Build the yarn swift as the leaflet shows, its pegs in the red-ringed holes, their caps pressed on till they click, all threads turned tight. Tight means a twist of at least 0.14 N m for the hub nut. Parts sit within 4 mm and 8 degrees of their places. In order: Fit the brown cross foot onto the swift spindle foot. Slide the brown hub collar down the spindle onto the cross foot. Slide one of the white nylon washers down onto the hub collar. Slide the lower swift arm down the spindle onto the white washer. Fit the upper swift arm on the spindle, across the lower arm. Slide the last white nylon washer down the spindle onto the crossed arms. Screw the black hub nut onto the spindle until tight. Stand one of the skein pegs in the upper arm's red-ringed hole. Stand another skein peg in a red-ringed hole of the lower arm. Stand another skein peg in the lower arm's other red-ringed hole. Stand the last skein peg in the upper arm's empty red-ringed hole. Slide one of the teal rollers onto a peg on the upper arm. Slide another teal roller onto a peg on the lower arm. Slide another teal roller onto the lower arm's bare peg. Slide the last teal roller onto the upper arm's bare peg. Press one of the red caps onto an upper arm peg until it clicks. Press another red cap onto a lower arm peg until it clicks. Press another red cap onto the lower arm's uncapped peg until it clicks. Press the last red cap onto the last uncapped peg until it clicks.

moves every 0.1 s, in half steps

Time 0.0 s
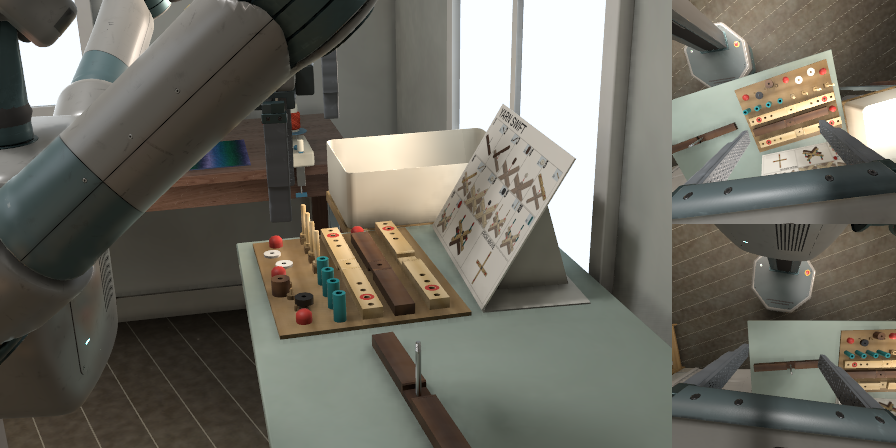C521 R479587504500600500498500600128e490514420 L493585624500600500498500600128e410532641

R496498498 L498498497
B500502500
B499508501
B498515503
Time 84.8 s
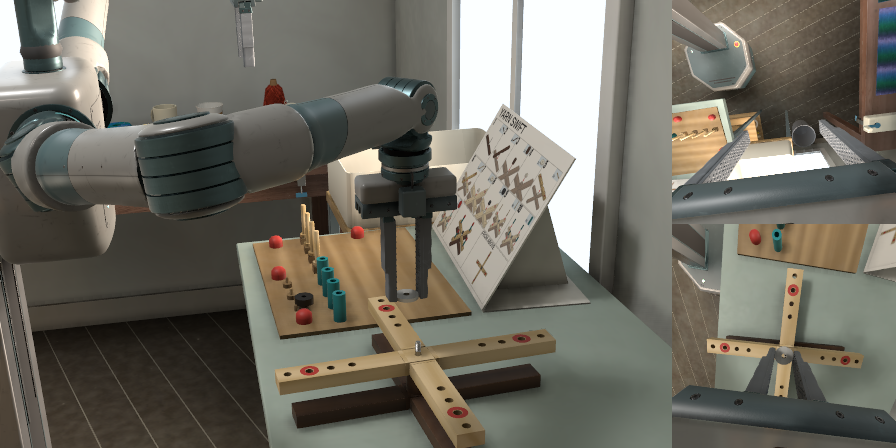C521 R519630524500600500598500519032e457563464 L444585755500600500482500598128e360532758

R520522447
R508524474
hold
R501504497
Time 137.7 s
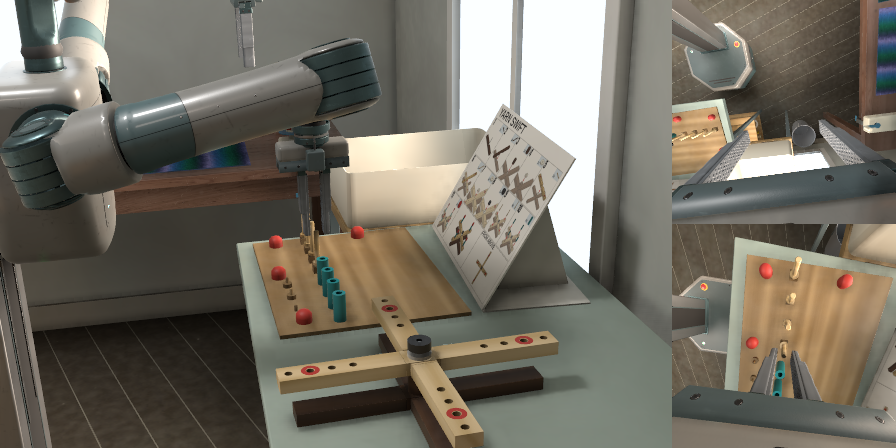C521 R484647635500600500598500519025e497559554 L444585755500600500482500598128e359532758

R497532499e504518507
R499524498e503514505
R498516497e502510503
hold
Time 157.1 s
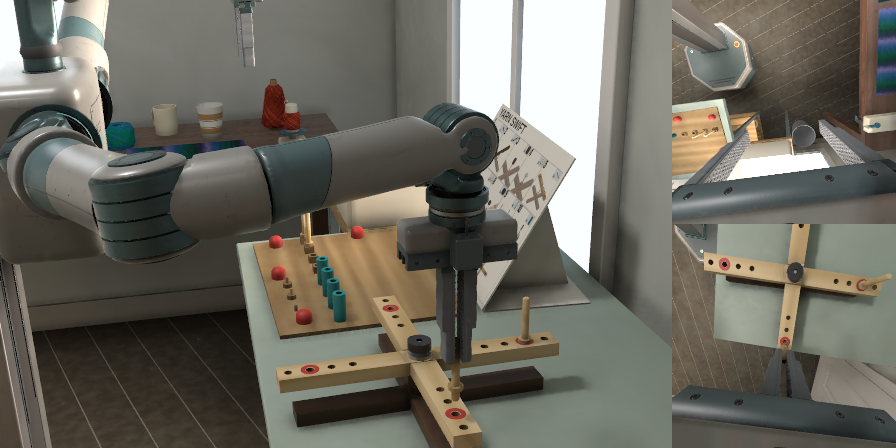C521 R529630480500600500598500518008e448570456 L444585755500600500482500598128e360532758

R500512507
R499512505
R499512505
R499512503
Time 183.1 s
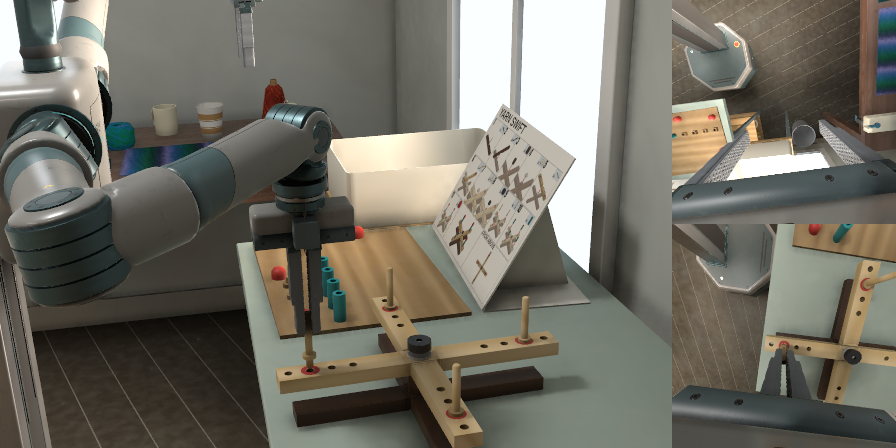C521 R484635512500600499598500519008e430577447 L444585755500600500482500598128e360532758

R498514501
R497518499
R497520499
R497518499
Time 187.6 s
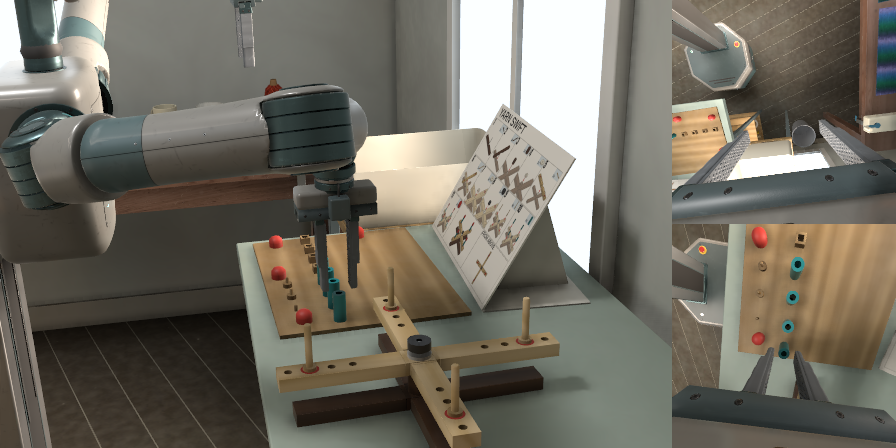C521 R494653583500600500598500519036e487564501 L444585755500600500482500598128e359532758

R499536498
R499534498
R497532499
R498524497
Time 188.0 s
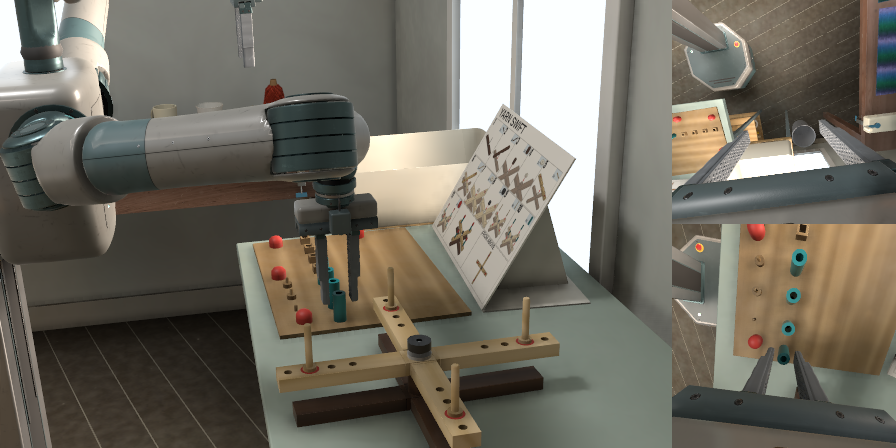C521 R494658583500600500598500519036e488567502 L444585755500600500482500598128e359532758

R498516497
hold
hold
hold
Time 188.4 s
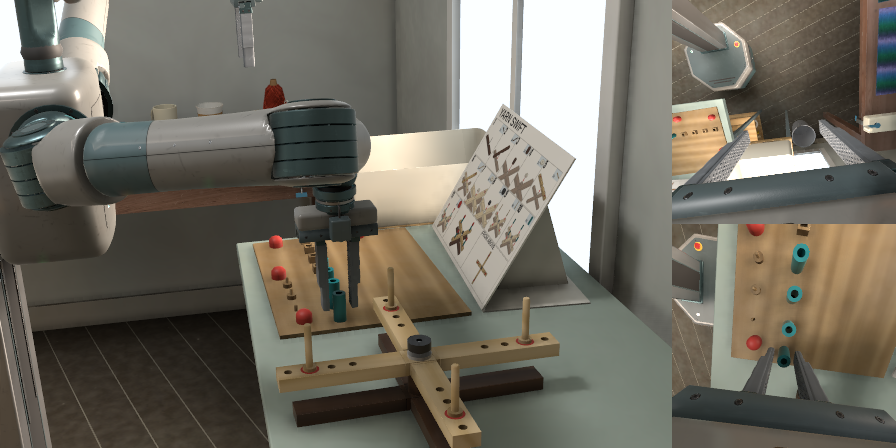C521 R494661583500600500598500519036e488568502 L444585755500600500482500598128e359532758

R499498498500500500474
hold
hold
hold
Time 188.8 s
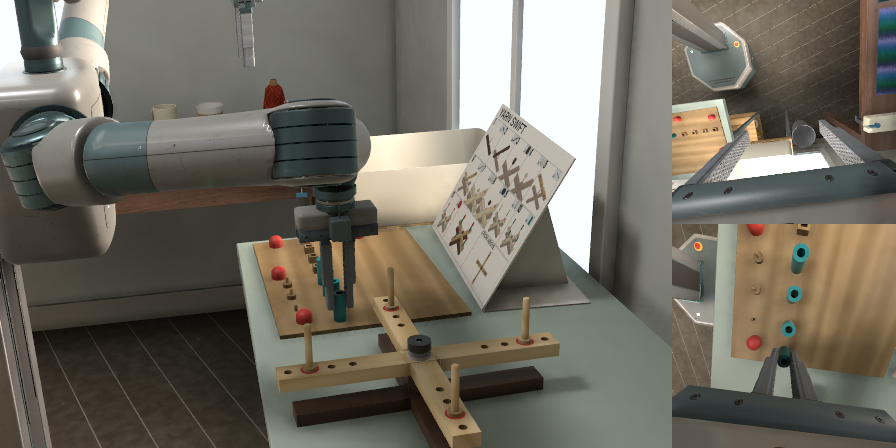C521 R494661583500600500598500519021e488568502 L444585755500600500482500598128e359532758

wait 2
R497476499
R499450498
R501416495
R507390489e478438483
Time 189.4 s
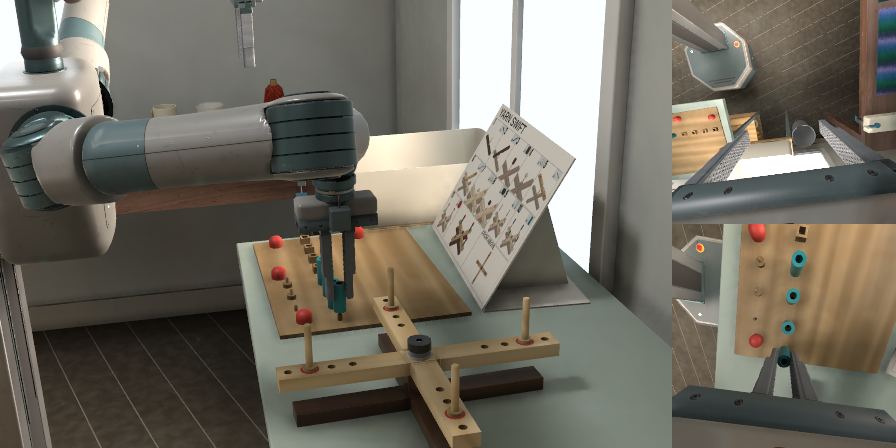C521 R494654583500600500598500519021e487565501 L444585755500600500482500598128e359532758

R522374478e471434473
R537370465e465436467
R557382446
R572398433
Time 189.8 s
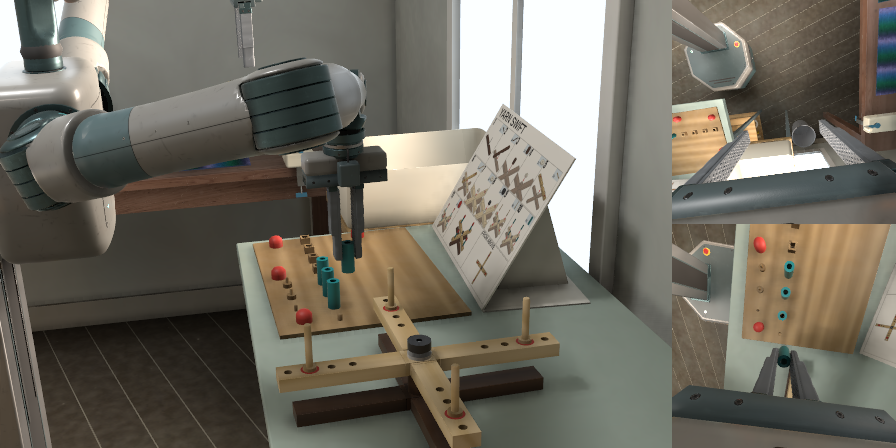C521 R499634578500600500598500519021e482555496 L444586755500600500482500598128e359532758

R587420419
R597440412
R604456405e478502466
R608464403e482502473
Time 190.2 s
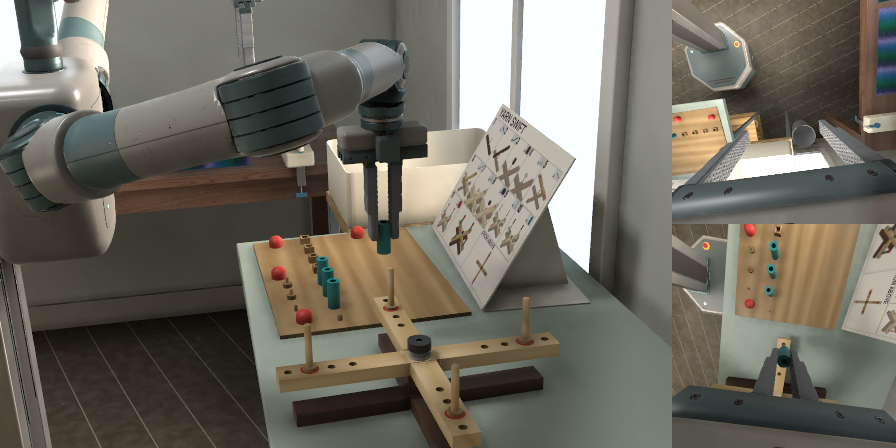C521 R514623565499600500598501519021e477554489 L444585755500600500482500598128e360532758

R608466403
R607468401
R609470400
R609472400
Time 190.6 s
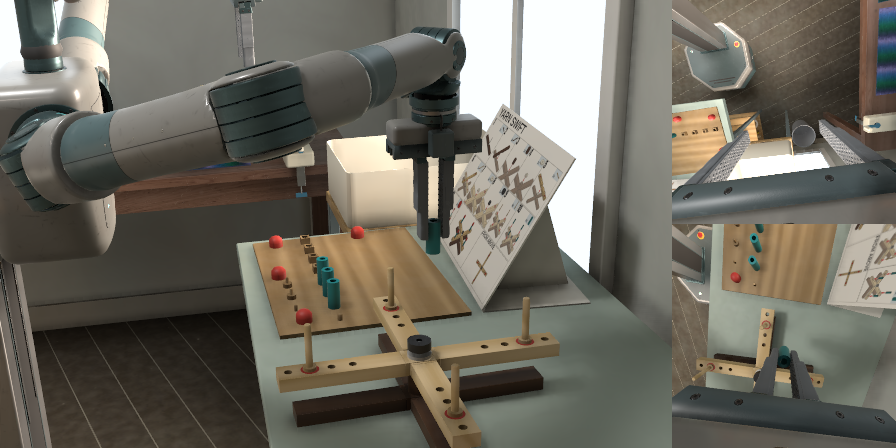C521 R532618550499600500598501519021e476554486 L444585755500600500482500598128e359532758

R610472402
R609472405
R604474408
R596480414e528498544
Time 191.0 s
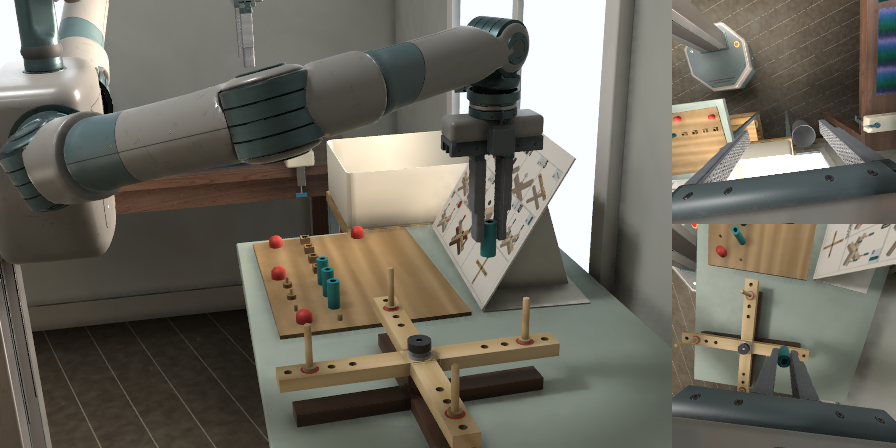C521 R550614534499600501598501519021e478555489 L444585755500600500482500598128e359532758

R573500435
R547520457
R522524478
R508516491
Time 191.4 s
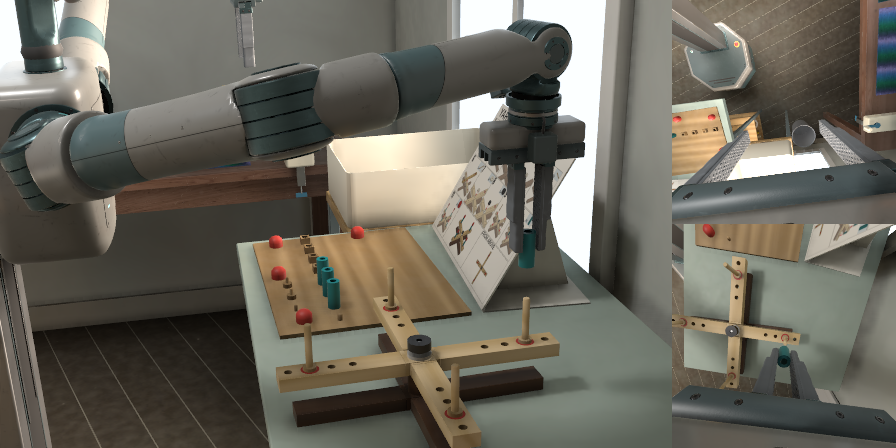C521 R559615526500600500598500519021e481556493 L444585755500600500482500598128e359532758

hold
hold
hold
R499512503
R498524504
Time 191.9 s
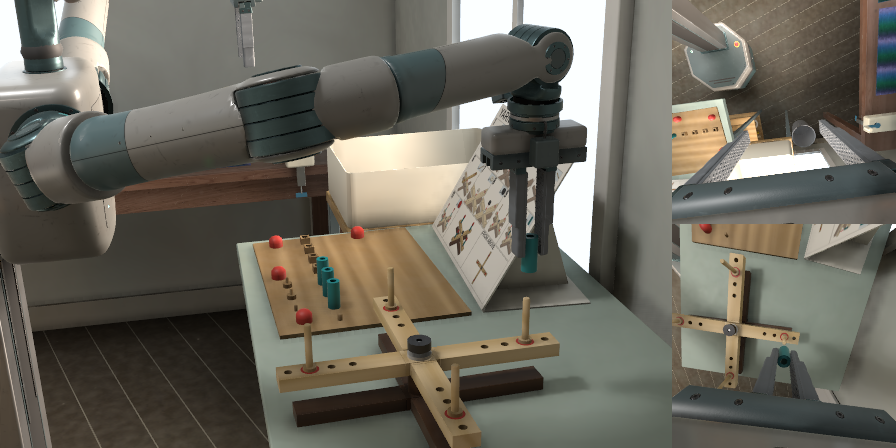C521 R560616525500600500598500519021e481557493 L444585755500600500482500598128e359532758

R497532506
R498534504
R498532504
R497530502
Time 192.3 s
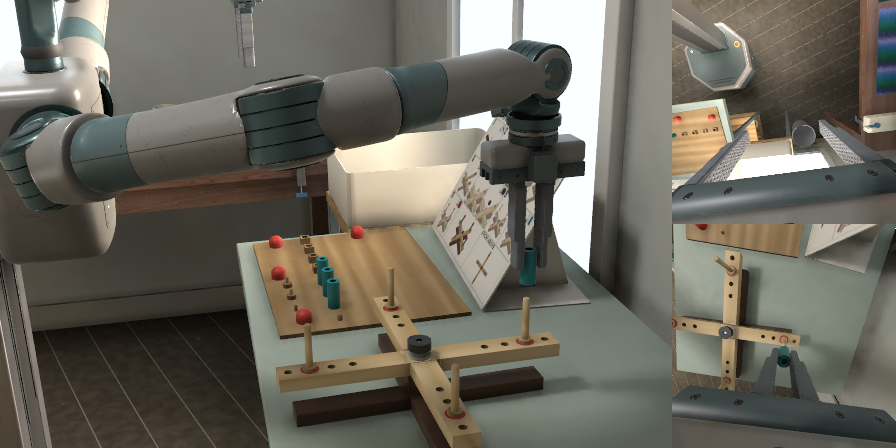C521 R560622526500600500598500519021e482559493 L444585755500600500482500598128e359532758

R498524501
R497520499
R497516499
R497516499
